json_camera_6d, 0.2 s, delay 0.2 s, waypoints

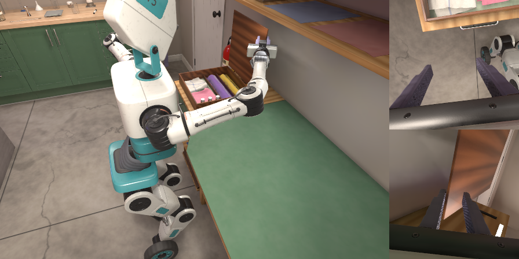R 344 -453 1174, 25 -66 71, -97 -13 22, 34. L -181 -410 1403, 1 76 65, 32 62 -72, 89. Base. Camera 812, -1 -75 -66
{"right": {"position": [0.344, -0.453, 1.174], "rotation": [0.053, 0.744, 0.667, -0.966, -0.131, 0.223], "gripper": 0.034}, "left": {"position": [-0.181, -0.410, 1.403], "rotation": [0.948, -0.215, 0.235, 0.318, 0.618, -0.719], "gripper": 0.089}, "base": [0.000, 0.000, 0.000]}

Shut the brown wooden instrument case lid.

{"right": {"position": [0.337, -0.452, 1.173], "rotation": [0.070, 0.739, 0.670, -0.967, -0.114, 0.226], "gripper": 0.034}, "left": {"position": [-0.181, -0.410, 1.404], "rotation": [0.949, -0.216, 0.231, 0.316, 0.612, -0.725], "gripper": 0.090}, "base": [0.000, 0.000, 0.000]}
